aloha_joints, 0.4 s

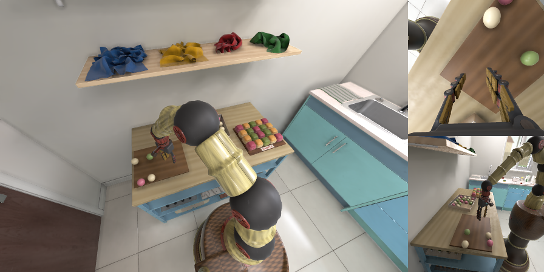R joints -26 18 33 87 0 42 72, 554 251 949, 0 -1 -100, 72 69 0, 56. Torso joints 256. Base. Camera 52 172 1742, 61 -19 -77, -29 -96 0
[-0.449, 0.309, 0.575, 1.524, -0.008, 0.731, 1.262, 0.42, 0.256, 0.000, 0.000, 0.000]

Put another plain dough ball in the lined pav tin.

[-0.619, 0.333, 0.567, 1.497, 0.006, 0.740, 1.443, 0.42, 0.256, 0.000, 0.000, 0.000]
